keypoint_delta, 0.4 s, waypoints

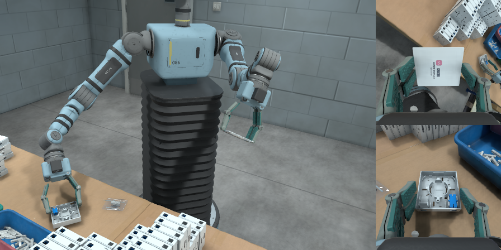R -356 665 782, 37 59 -72, -89 1 -45, 78. L 164 411 830, -36 83 -43, -90 -43 -10, 83. Camera 699, 2 43 90, 100 -4 0

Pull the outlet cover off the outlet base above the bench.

R502505500517502509481501491 L500500501508503500492496498
